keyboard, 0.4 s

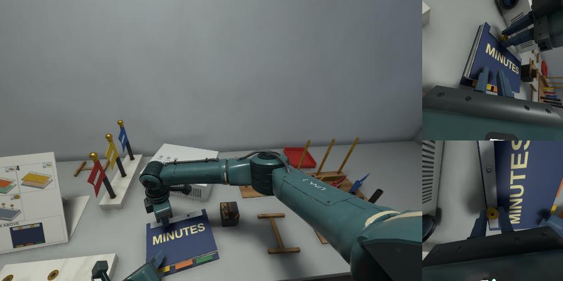R -158 555 346, -1 100 0, 42 1 -91, 26. L -152 553 224, 18 57 80, 77 -59 25, 19. Base. Head -22 34. Camera 604, 0 56 83, 100 0 0

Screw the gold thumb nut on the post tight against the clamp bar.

R> w1 e45 x26
